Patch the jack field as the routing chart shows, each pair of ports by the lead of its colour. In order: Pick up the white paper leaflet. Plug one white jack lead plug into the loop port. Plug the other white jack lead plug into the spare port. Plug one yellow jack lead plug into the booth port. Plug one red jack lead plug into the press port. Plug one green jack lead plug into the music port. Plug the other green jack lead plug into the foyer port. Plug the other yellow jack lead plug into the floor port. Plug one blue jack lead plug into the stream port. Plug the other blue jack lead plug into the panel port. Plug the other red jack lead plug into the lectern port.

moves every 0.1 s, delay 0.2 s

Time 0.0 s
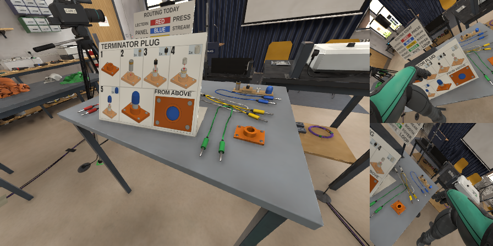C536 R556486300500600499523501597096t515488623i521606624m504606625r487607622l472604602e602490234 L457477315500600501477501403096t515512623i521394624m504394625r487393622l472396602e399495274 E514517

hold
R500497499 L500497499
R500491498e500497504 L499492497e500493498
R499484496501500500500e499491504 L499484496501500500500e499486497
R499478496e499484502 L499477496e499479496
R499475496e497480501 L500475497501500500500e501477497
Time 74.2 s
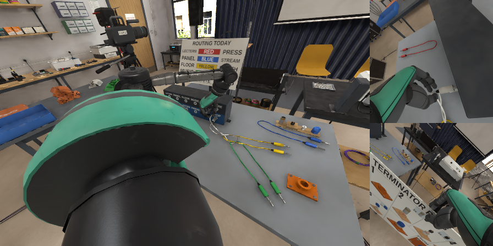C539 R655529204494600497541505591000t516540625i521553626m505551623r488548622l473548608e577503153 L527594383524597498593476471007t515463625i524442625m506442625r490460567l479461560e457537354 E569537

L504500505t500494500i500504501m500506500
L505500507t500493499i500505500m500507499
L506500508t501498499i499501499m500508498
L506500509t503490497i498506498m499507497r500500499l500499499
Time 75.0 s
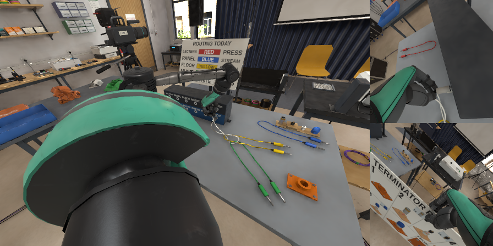C539 R655529205494600497541505591000t516540625i521553626m504551623r488548622l473548608e577503154 L529594387524597497593476471000t512460625i524445627m507447626r490460565l479461559e462538356 E569537

Lt506477491r500500497l500500497
Lr500500497
Lr500500497l500500498
L501500502t506481493i498511496m501509495r500500499
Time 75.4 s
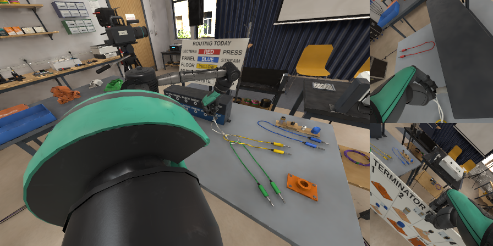C539 R655529204494600497541505591000t516540625i521553626m504551623r488548622l473548608e577503153 L530594387524597497593476471000t511459625i524445626m504447626r490460561l479461555e462538356 E569537

L499500499t505495497i499501498m502499498r500500502l500500502
L498500498t504511500i501490500m501488499r500499506l500499504
L498500497t503517500i499491498m500485499r499499505l500500504
L498499498t503518500i500487499m500486500l500500504
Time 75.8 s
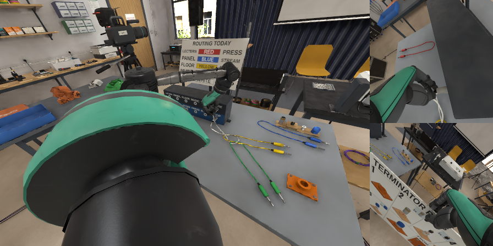C539 R655529204494600497541505591000t516540625i521553626m504551623r488548622l473548608e577503153 L529594387524597497593476471000t512459624i524444626m506445625r491460561l479461555e461538355 E569537

Lt501509500m500493500r500500502l500500502
Lm500499500l500500501
Li500499500
hold
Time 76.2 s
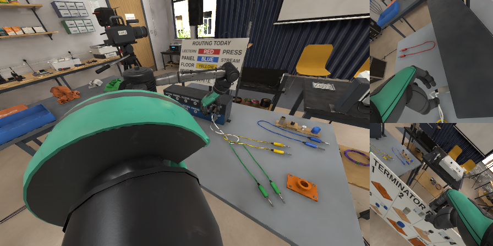C539 R655529204494600497541505591000t516540625i521553626m504551623r488548622l473548608e577503153 L529594386524597497593476471031t515476624i524431625m506430625r490460566l478461559e460538355 E569537

L499498499500500499500
L496489496498501495500
L495481491497503490500
L503483478495510487500
L516491465494518486500
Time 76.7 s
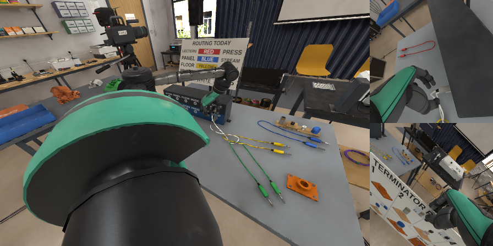C539 R655529204493600497541505591000t516540625i521553626m504551623r488548622l473548608e577503153 L528591385528596496591472470031t515476624i524431625m506431625r490460566l478461559e455536354 E569537

L530501456495529490500
L538507454496537495500
L543511456499542499500
L544511461502543502500
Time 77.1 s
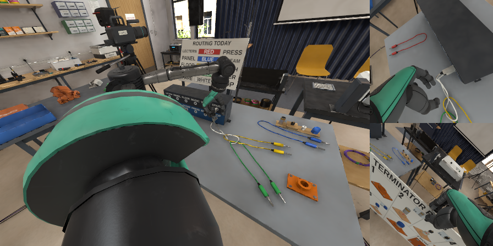C539 R655529205494600497541505591000t516540625i521553626m504551623r488548622l473548608e577503153 L537588370539590479573456447031t515476624i524431625m506431625r490460566l478461559e454536353 E569537

L546511465505544503500
L548510469506544502500e544505509
L551511473508543501500e547504505
L554509478510542500500
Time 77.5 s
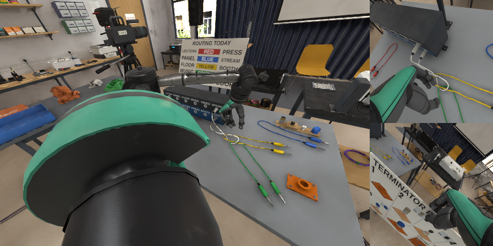C539 R655529204494600497541505591000t516540625i521553626m504551623r488548622l473548608e577503153 L554593353518592464530460413031t515476624i524431625m506431625r490460566l478461559e470539357 E569537

L552511479513537499500
L549511482516530497500
L543511485517522495500
L535511487516516494500
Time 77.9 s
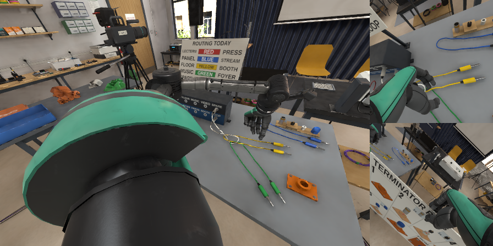C539 R655529204494600497541505591000t516540625i521553626m504551623r488548622l473548608e577503153 L574597344499597475479475405031t515476624i524431625m506431625r490460566l478461559e488542357 E569537

L523512491514509494500
Rt498532483m500492495 L513512495511504495500
L505509498506501496500
hold
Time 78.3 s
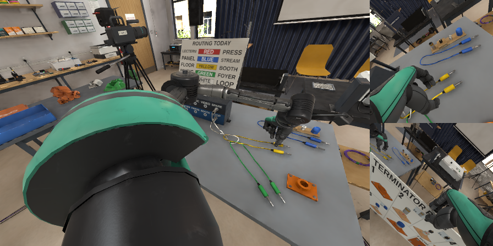C539 R655529204494600497541505591000t516540625i521553626m504551623r488548622l473548608e577503153 L587602340502600495459497409031t515476624i524431625m506431625r490460566l478461559e498545355 E569537

Rm501494497
hold
hold
hold
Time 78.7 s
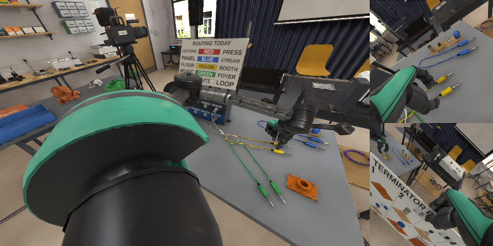C539 R655529204494600497541505591000t515540625i521553626m503551623r488548622l473548608e577503153 L588604340505600498459501409031t515476624i524431625m506431625r490460566l478461559e498545355 E569537

L503506500500499500500t500498500m500502500
L506513499i500499501m501500500
L508519498500498500500t500492498i499502500m500503499r500500498l501500499e512505496
L507521498t499498500i500503500m500501500r499500500l501500500e513505495
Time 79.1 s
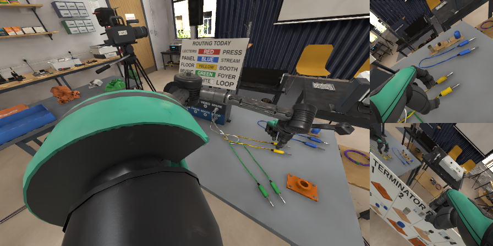C539 R655529205494600497541505591000t515540625i521553626m503551623r488548622l473548608e577503153 L589605340505600498459500409029t516475624i524431625m506432625r490460566l478461559e500546354 E569537

L505520499t500495499m500502499
L502517499t500502501i500501500m500500501r500500501l500500501
L499512500500499500500t500498500i500501500m500501500
L499508500t501491498i499505499m500505499r500500497l500500498
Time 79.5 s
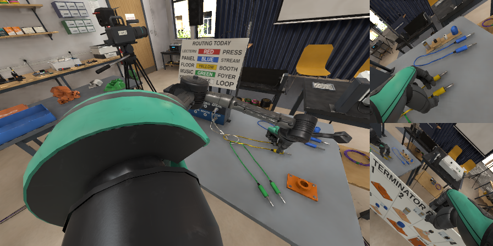C539 R655529204494600497541505591000t515540625i521553626m503551623r488548622l473548608e577503153 L592614339505600498461500408022t515470623i524433625m506433624r490460566l479461559e503549353 E569537

L499504500t500502500i500500501m500500501r500499500l500501500
Li500499501r500500501l500500501
Ll500500501
Li501497500m500497501
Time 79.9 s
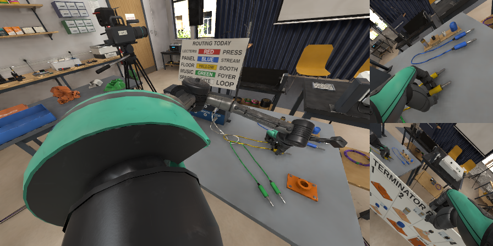C539 R655529205494600497541505591000t515540625i521553626m503551623r488548622l473548608e577503153 L592616339505600499461500408018t516468623i523436625m506436624r490460565l479461559e503549352 E569537

Lm500497501
L500501501t500496501i500505500m500504501
L501501500i500504500
Lt500495500i500505500m500504500
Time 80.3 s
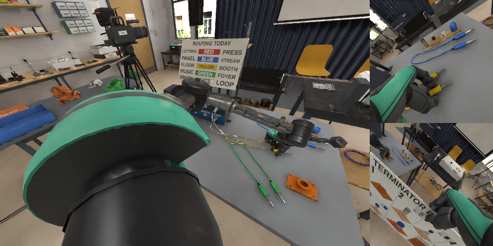C539 R655529204494600497541505591000t515540625i521553626m503551623r488548622l473548608e577503153 L592616339505600499461500408024t515473624i524433625m506436625r490460566l478461560e503549352 E569537

Lt500494500i500505500m500506500
Lt500494500i500505500
Lt500494500i500506500m500505500
Lt501496499i500502500m500501499
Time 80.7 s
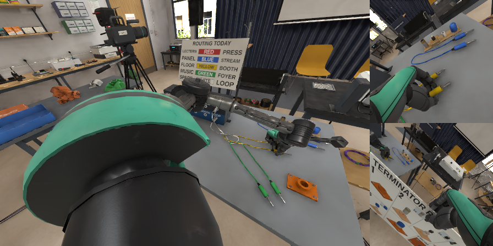C539 R655529204494600497541505591000t515540625i521553626m503551623r488548622l473548608e577503153 L592616339505600498461500408013t514469625i524440626m506441626r490460566l478461560e504549352 E569537

Lt501489497i499504499m500504498r500500499l501500499
L500502500t502481494i498507497m499508496r500500497l501500497
Lt503476491i498510496m499510495
Lr500500497l501500497
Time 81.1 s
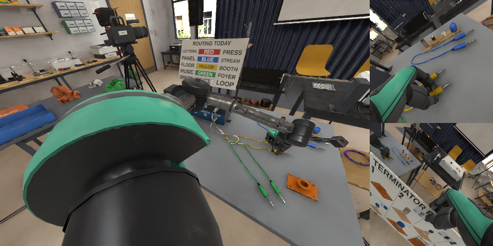C539 R655529205494600497541505591000t515540625i521553626m503551623r488548622l473548608e577503153 L592616339505600498461500408011t514468625i524442626m506442626r490460566l479461559e504549352 E569537

Ri497476488m502493496r501497499 Li498510496m500511495r500500497l501500497
Lr500500497
L499499501r500500497l500500498
Ri497478489m500491494 L498490502495500502500r500500497l500500498
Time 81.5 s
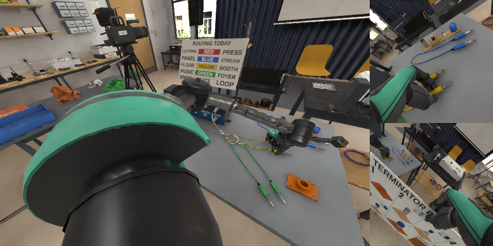C539 R655529204494600497541505591000t515540625i522553626m504551623r488549622l473548608e577503153 L592616339505600498461500408009t514467625i524442625m506442625r490460562l479461555e504549352 E569537

L495478505490500504500
L483469512485497505500
Ri498477488m501492495 L469467519483493506500r500499498l500499499
L455469525484488505500
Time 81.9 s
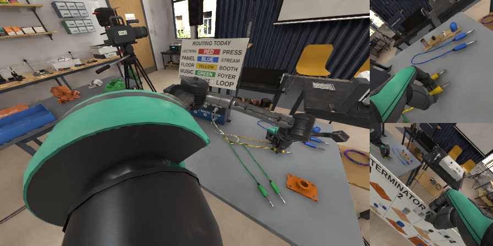C539 R655529204493600497541505591000t515540625i521553626m504551623r488549622l473548608e577503153 L590611340501599490462491408009t515466625i524442625m507442625r490460559l479461553e499546354 E569537

L447471528487485504500
L443474530492481502500t502478492r499499499l500499499
L442475530495478501500
L441476530497476501500
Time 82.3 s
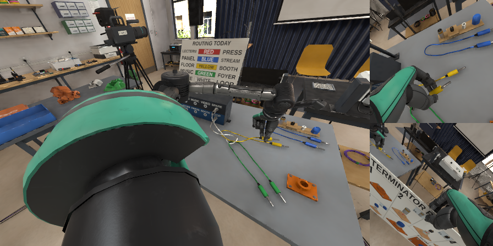C539 R655529205494600497541505591000t515540625i521552626m505551623r488549622l473548608e577503153 L573599349499595470479470407009t515466625i524442625m507442625r491459557l479460552e480541357 E569537

L440476530497474501500r500498499l500499499
L440476529497473501500
L440476529497473500500
L440477530498473500500e455494483
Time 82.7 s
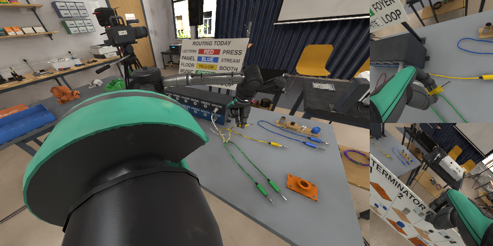C539 R655529204493600497541505591000t515540625i521552626m505551623r488549622l473548608e577503153 L550589362510594467511466407009t515466625i524442625m507442625r490458556l478458551e459537355 E569537

L440478529498472500500e459498481
L440482529498473500500e461500479
L440490529498475500500e465499478
L447510525499477501500e471499480
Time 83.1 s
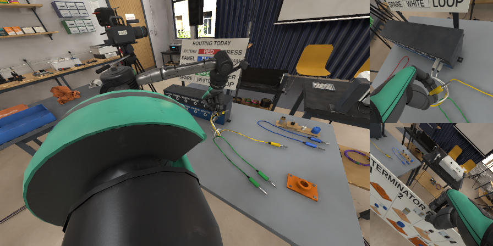C539 R655529204493600497541505591000t515540625i521552626m505551623r488549622l473548608e577503153 L527580374524593470544463419009t515466625i524442625m507442625r490457556l478458550e441535347 E569537

L458530520501479503500
L476544511505483506500
Rt499533484i498477489r500496498l501500500 L492549504507486509500
L502546501508490510500
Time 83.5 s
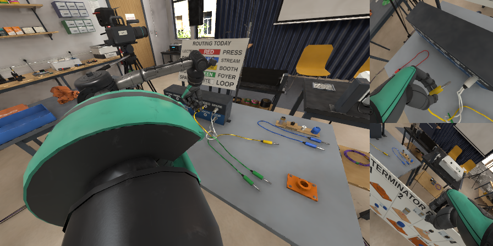C539 R655529205494600497541505591000t515540625i521552626m505551623r488549622l473548608e577503153 L508587384530593479568463437009t515466625i524442625m507442625r490457556l478458550e433534341 E569537

L504539502508493511500
Rt500533483r501496498l499501500 L504529503508496510500
L504521503507499509500
L502511502504500505500
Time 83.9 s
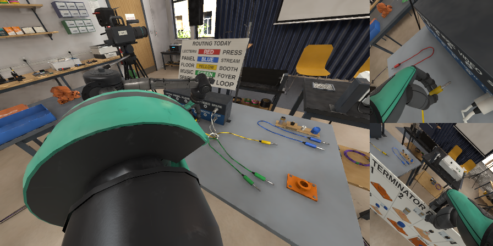C539 R655529204494600497541505591000t515540625i521553626m505551623r487548622l474548608e577503153 L507605385519598492580480443009t515466625i524442625m507442625r490457556l478458550e441534347 E569537

hold
L499500500
hold
hold
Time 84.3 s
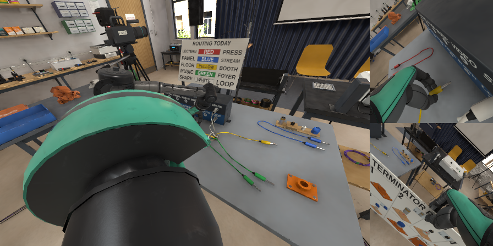C539 R655529204494600497541505591000t515540625i521553626m505551623r487548622l473549608e577503153 L508609386513599497581487443009t515466625i524442625m507442625r490457556l478458550e444535349 E569537

L502500504
L505500508
L508500513500501500500
L510500516501502500500
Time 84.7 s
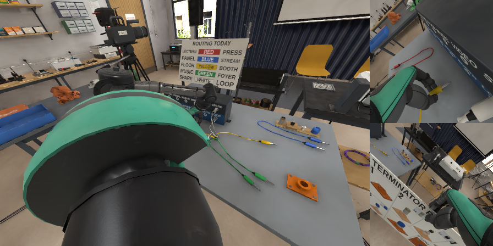C539 R655529205494600497541505591000t515540625i521553626m505551623r487548622l473549608e577503153 L509609387513599497581487443009t515466625i524442625m507442625r490457556l478458550e445535349 E569537

L509500516501502500500
L508500514
L506499511
L506499508
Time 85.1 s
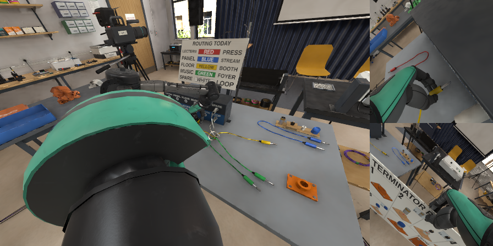C539 R655529205494600497541505591000t515540625i521553626m505551623r487548622l473549608e577503153 L512609393513599497580488441009t515466625i524442625m507442625r490457556l478458550e449536351 E569537

L505499507
L504500506
L502500504
hold
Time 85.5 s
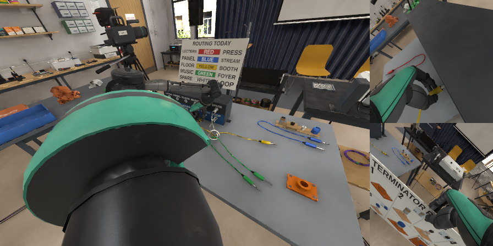C539 R655529205494600497541505591000t515540625i521553626m505551623r487548622l473549608e577503153 L515609396513599497580488441009t515466625i524442625m507442625r490457556l478458550e452537352 E569537

Rm500492496r501495498
hold
hold
hold
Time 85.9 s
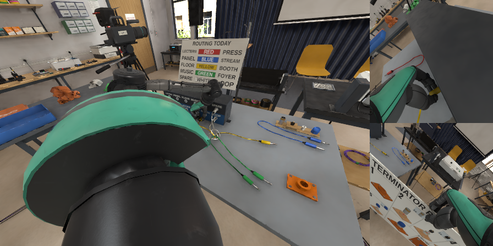C539 R655529205494600497541505591000t515540625i521553626m505551623r487548622l473549608e577503153 L515609397513599497580488441009t515466625i524442625m507442625r490457556l478458550e452537353 E569537

L501500502
L503500504500499500500
L504500506
L504500506500499500500
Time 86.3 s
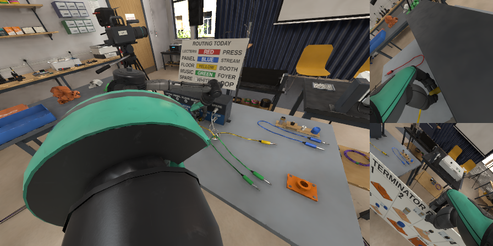C539 R655529205494600497541505591000t515540625i521553626m505551623r487548622l473549608e577503153 L516609398513599497580488441009t514466625i524442625m507442625r490457556l478458550e453537353 E569537

L505499507
L506499507
L505500506501499499500t505478493m499512495
hold
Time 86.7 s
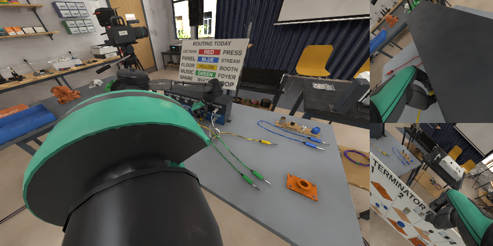C539 R655529205494600497541505591000t515540625i521553626m505551623r487548622l473549608e577503153 L517609400513599497581488442009t513466625i523442625m507442625r490457556l478458550e456538354 E569537

hold
hold
hold
L501500500t503488497i499505499m499506498
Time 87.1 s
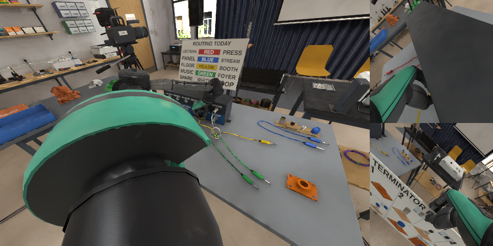C539 R655529205494600497541505591000t515540625i521553626m505551623r487548622l473549608e577503153 L517609400513599498581488443009t513467625i523443625m507443626r490457556l478458550e456538354 E569537

L499500497500500500500t500499500i500499500m500501500
L496501494500498500500t500501500m500499500
L494501491500496500500t499501500i500499500m500498500
L492500487500495500500t499502499i500498499m500498499
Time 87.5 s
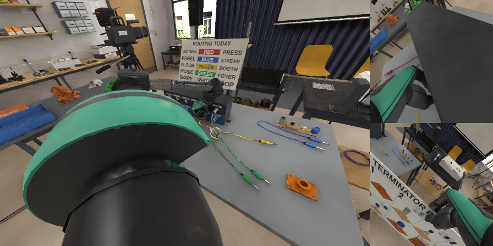C539 R655529205494600497541505591000t515540625i521553626m505551623r487548622l473549608e577503153 L517609399513599498581488443012t514468625i524441626m507442626r490457556l478458550e455538353 E569537

L491498485499494500500t499502500i500497500m500497500
L492499488499495500500t500505500i500494500m500494500r500501504l500501503
L495500493500497500500t501503500
Lt502501499i500497500m499497499r500502507l501502506
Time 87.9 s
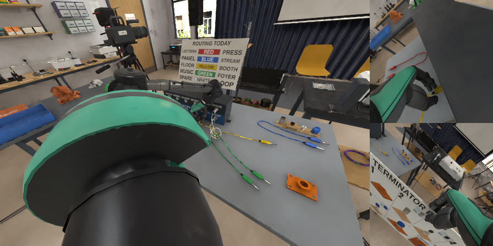C539 R655529205494600497541505591000t515540625i521553626m505551623r487548622l473549608e577503153 L514609394513599498585488450017t513470625i524439625m507439626r490457556l478458550e452537352 E569537

Ll501501503
Lr500499503l501502503
Lr500500502l501501503
Lr500500502
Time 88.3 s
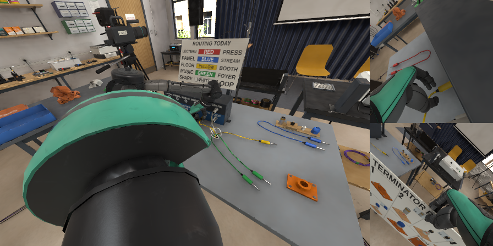C539 R655529205494600497541505591000t515540625i521553626m505551623r487548622l473549608e577503153 L513609393513599499586488451023t515472624i524435625m506435625r490459563l479460556e451537352 E569537

L499500500500496500500t500495500i500505500m500504500r500501503l500500502
L499500499500491500500
L499500499500487500500i500505500m500504500
L500500499500486500500t500496500i500505500m500504500
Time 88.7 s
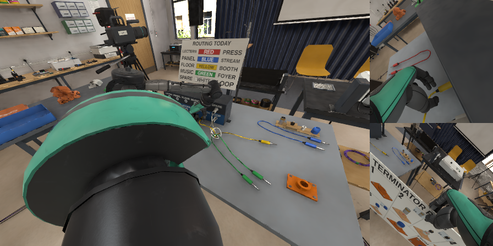C539 R655529205494600497541505591000t515540625i521553626m505551623r487548622l473549608e577503153 L513609393513599499588488454018t515470624i524437626m506437625r490459566l479461559e452537353 E569537

L500500500500489500500t500496500i500505500m500504500
Lt500496500i500506500m500505500
L500499501t500496500i500506500m500505500
L501499502t500496500i500506500m500505500
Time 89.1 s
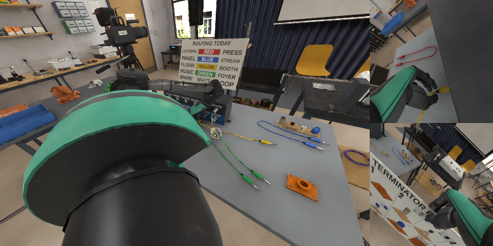C539 R655529205494600497541505591000t515540625i521553626m505551623r487548622l473549608e577503153 L513609393513599501594488469007t515465624i524443626m506442625r490460566l479461559e454538353 E569537

L503500504t500495500i500506499m500505500
L505500506t500494500i500501499m500505500
L507500508500500500500t501498499i499501499m500506499
L508499509m500507499
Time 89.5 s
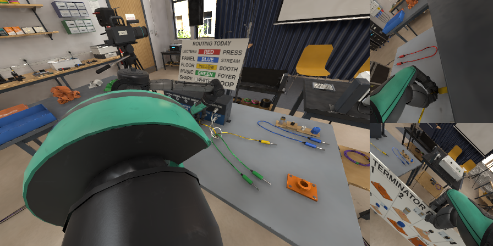C539 R655529205494600497541505591000t515540625i521553626m505551623r487548622l473549608e577503153 L514609394513599501594488469001t514463625i525448626m506446626r490460566l479461559e456538354 E569537

L508500510t503491498i498506499m500504498r500500499
L509500511t503483495i498510497m499505496r500500497l500499498
L509500511t503476491i497514495m499508494l501500497
Lt503476491m499511494r500500497l501499497
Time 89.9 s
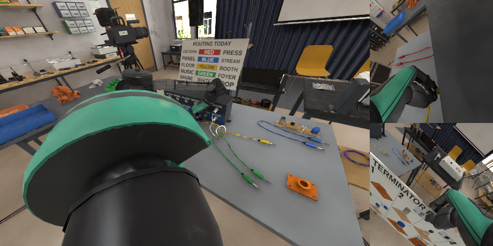C539 R655529205494600497541505591000t515540625i521553626m505551623r487548622l473549608e577503154 L516609396512599501595488470000t514462625i524446627m507449626r490460566l479461559e459539355 E569537

Lr500500497l501499498
Lm499510495r500500497l500500498
Li496515494r500500497l500500498
L503500504
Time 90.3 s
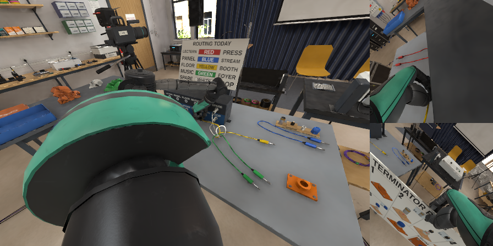C539 R655529205494600497541505591000t515540625i521553626m505551623r487548622l473549608e577503153 L517609397512599501595488470000t514460625i525445627m507448626r490459562l479460556e460539355 E569537

L501500501t503487495i498508497m498504497r499500500l500499500
Rt501532483r501494497 L499499499t502503498i499495499m499491499r500500502l500500502
L498499498t501515500i499487499m499484500r500502503l500501505
L497500497t501517500i499491498m500484500r500500505
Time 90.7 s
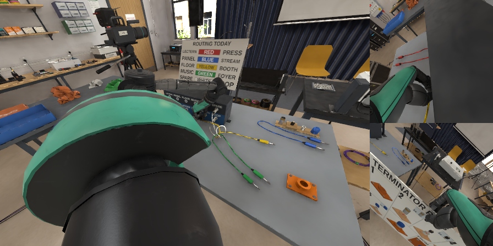C539 R655529205494600497541505591000t515540625i521553626m505551623r487548622l473549608e577503153 L516609397513599501595488470000t514460625i525445627m507447626r490460560l479460554e459539355 E569537

Li500489499m500489500
Lt500505500i500495500m500496500l500500501
hold
Lm500501500
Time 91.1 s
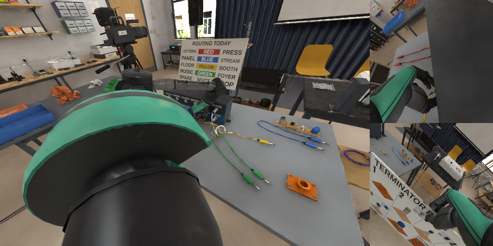C539 R655529205494600497541505591000t516540624i521553626m505551623r487547622l473549608e577503153 L515609396513599501594488469030t515476624i524432625m506430625r490460565l478461559e458538354 E569537

hold
L497493500
L493483498500502500500
L483477501500510500500
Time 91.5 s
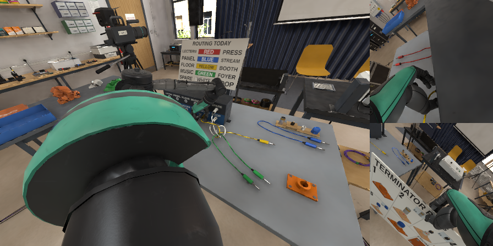C539 R655529205494600497541505591000t516540624i521553626m505551623r487547622l473549608e577503153 L515608396513599501594488469031t515476624i524431626m506431625r490460566l478461559e457538354 E569537

L470480508500522501500e462494485
L462487515500534501500
L462493517500541501500
L465497517501544501500
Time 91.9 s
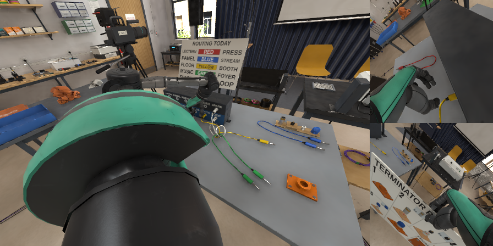C539 R655529204493600497541505591000t516540624i521553626m505551623r487547622l473549608e577503153 L505600399512599498583489445031t515476624i524431626m506431625r490460566l478461559e444536349 E569537

L468499515502545500500
L471500513502546500500e462492465
L472500511502546500500e468494466
L472500510502545500500e473495468
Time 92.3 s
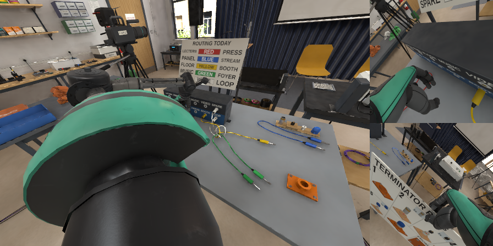C539 R655529205494600497541505591000t516540624i521553626m505551623r487547622l473549608e577503153 L492600405508599493535491407031t515476624i524431626m506431625r490460566l478461559e427531336 E569537

L471501507502545499500
L473500504502544499500e485488477
L475500501502540499500
L478499500502537499500
